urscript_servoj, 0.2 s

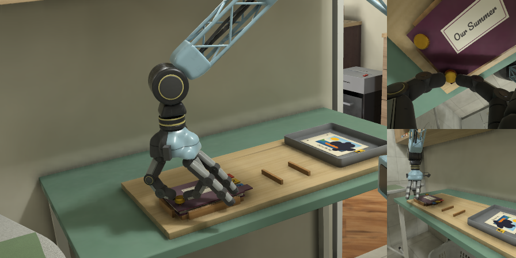R joints -34 48 44 98 -42 51 -154, 355 627 64, 0 0 -100, -34 -94 0, 16, tips 0 -22 159, 30 122 159, 0 17 160, -30 124 157. Torso joints 476. Camera -702 654 574, 95 -6 -31, -10 -99 -9
servoj([-0.5975, 0.8457, 0.7724, 1.7125, -0.7326, 0.8985, -2.6834])
rq_move(228)
set_thumb([0.000, -0.022, 0.159])
set_index([0.030, 0.122, 0.159])
set_middle([0.000, 0.017, 0.160])
set_ring([-0.030, 0.124, 0.157])
set_torso([0.476])

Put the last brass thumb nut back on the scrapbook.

servoj([-0.6524, 0.8132, 0.6833, 1.7122, -0.6503, 0.8597, -2.3349])
rq_move(252)
set_thumb([0.000, -0.015, 0.155])
set_middle([0.000, 0.007, 0.155])
